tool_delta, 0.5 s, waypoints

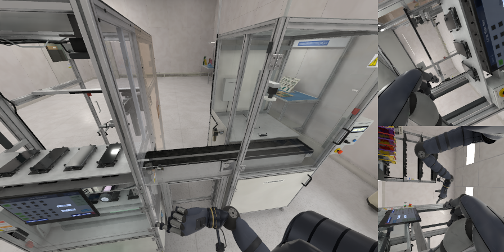R -71 527 222, -87 25 43, -50 -55 -67, 72, tips 15 -12 123, 16 105 124, 6 44 74, -10 40 67, -21 39 60. L -666 318 165, -92 28 28, -29 -1 -96, 72, tips 15 12 123, 16 -106 124, 6 -43 74, -10 -40 67, -21 -39 59. Base. Head -29 32. Camera 823, 0 52 85, 100 0 0

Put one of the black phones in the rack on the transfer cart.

R500500499500500500499t500500500i500500500m500500501r500500499l500500499 L575334448555517527501t500500500i500500500m500500501r500500500l500500500 B500500500 E500500
